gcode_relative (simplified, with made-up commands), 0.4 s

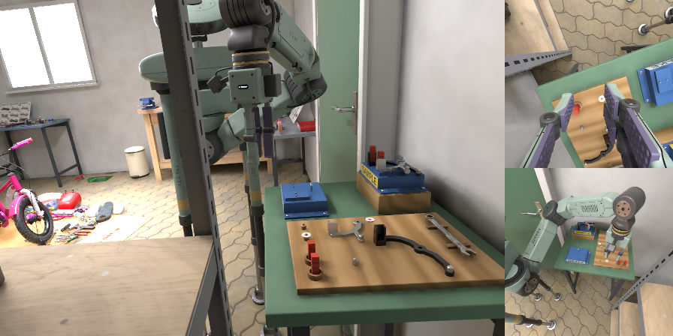R 650 113 1034, -1 -1 -100, -88 47 0, 37. Base. Camera 1189 60 1177, -95 7 -31, 10 99 -9

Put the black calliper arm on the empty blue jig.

G91 G1 X31.6 Y70.7 Z-19.7 A0.0 B-0.1 C31.5 S25.7
